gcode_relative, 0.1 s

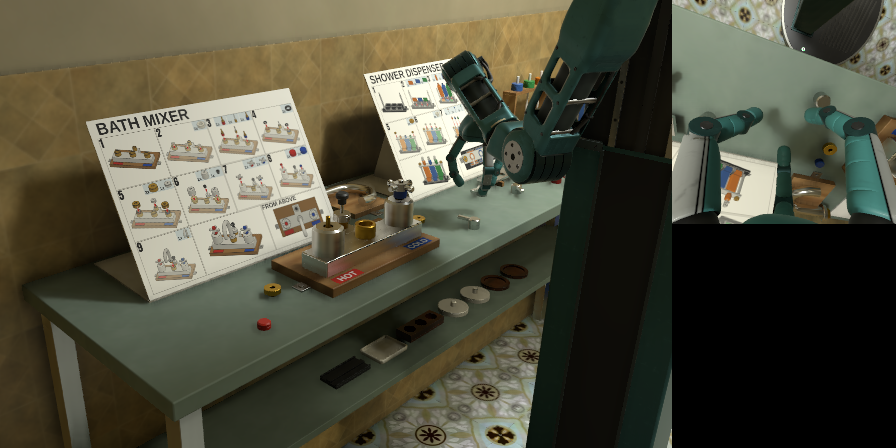R -155 -339 76, 0 0 -100, 98 -21 0, 57, tips 0 -37 152, 31 18 152, -32 19 153. Base. Camera 1006 373 526, -67 -64 -38, -70 72 1

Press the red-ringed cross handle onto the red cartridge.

G91 G1 X-0.7 Y0.2 Z-5.4 A0.0 B0.0 C0.0 S56.9
